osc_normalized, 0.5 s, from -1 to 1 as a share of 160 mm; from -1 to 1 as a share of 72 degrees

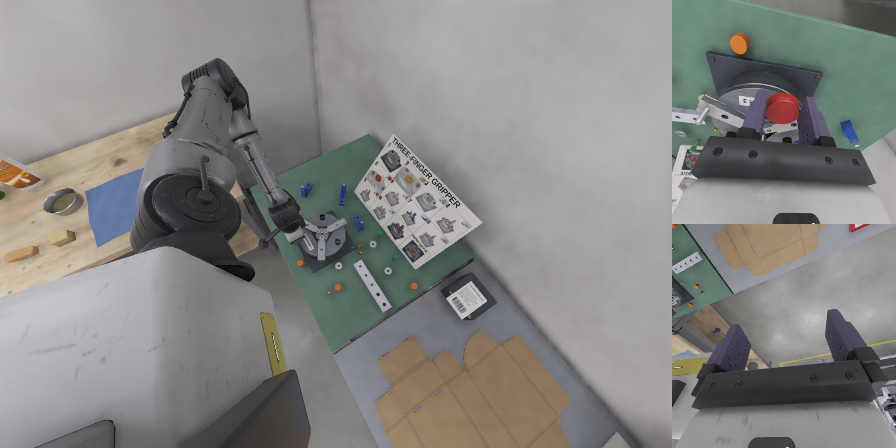R 319 -408 647, 0 0 -100, 0 -100 0, 94. L 140 380 118, 0 0 -100, -17 98 0, 40. Base. Head 70 66. Camera 180 56 868, 14 38 -91, 94 -34 0

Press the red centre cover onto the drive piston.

[0.000, 0.000, 0.000, 0.000, 0.000, 0.000, -1.00, 0.495, -0.087, 0.043, 0.005, 0.001, 0.255, 0.41, 0.000, 0.000, 0.000, 0.000, 0.000]
